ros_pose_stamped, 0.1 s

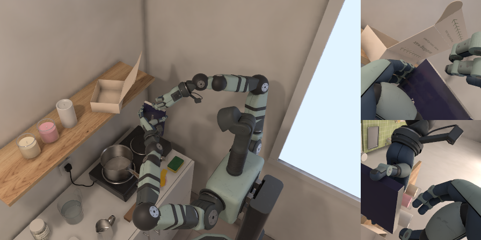R 444 -1 1503, 84 7 -54, -7 100 3, 32, tips 13 17 104, 20 62 105, 5 62 105, -9 34 55. L 459 3 1443, 12 -99 4, -99 -12 -2, 81, tips 12 18 99, 17 -96 100, 3 -96 101, -11 -97 98. Camera -160 812 2466, 36 -59 -73, -84 -55 4
right_pose: {position: {x: 0.4438, y: -0.0014, z: 1.5033}, orientation: {x: -0.022, y: 0.878, z: 0.030, w: 0.477}}
right_gripper: {position: 0.0324}
right_thumb: {thumb_x: 0.0127, thumb_y: 0.0166, thumb_z: 0.1042}
right_index: {index_x: 0.0198, index_y: 0.0617, index_z: 0.1054}
right_middle: {middle_x: 0.0052, middle_y: 0.0616, middle_z: 0.1053}
right_ring: {ring_x: -0.0086, ring_y: 0.0338, ring_z: 0.0553}
left_pose: {position: {x: 0.4591, y: 0.0029, z: 1.4429}, orientation: {x: 0.514, y: -0.467, z: 0.542, w: 0.473}}
left_gripper: {position: 0.0806}
left_thumb: {thumb_x: 0.0119, thumb_y: 0.0178, thumb_z: 0.0990}
left_index: {index_x: 0.0175, index_y: -0.0960, index_z: 0.0996}
left_middle: {middle_x: 0.0032, middle_y: -0.0955, middle_z: 0.1014}
left_ring: {ring_x: -0.0107, ring_y: -0.0967, ring_z: 0.0978}

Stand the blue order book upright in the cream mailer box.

right_pose: {position: {x: 0.4426, y: -0.0053, z: 1.5088}, orientation: {x: -0.022, y: 0.879, z: 0.030, w: 0.476}}
right_gripper: {position: 0.0323}
right_thumb: {thumb_x: 0.0126, thumb_y: 0.0168, thumb_z: 0.1042}
right_index: {index_x: 0.0200, index_y: 0.0619, index_z: 0.1054}
right_middle: {middle_x: 0.0046, middle_y: 0.0622, middle_z: 0.1055}
right_ring: {ring_x: -0.0086, ring_y: 0.0343, ring_z: 0.0548}
left_pose: {position: {x: 0.4594, y: 0.0022, z: 1.4429}, orientation: {x: 0.514, y: -0.467, z: 0.542, w: 0.473}}
left_thumb: {thumb_x: 0.0120, thumb_y: -0.0096, thumb_z: 0.1054}
left_index: {index_x: 0.0172, index_y: -0.0780, index_z: 0.1047}
left_middle: {middle_x: 0.0040, middle_y: -0.0840, middle_z: 0.1033}
left_ring: {ring_x: -0.0099, ring_y: -0.0934, ring_z: 0.0993}
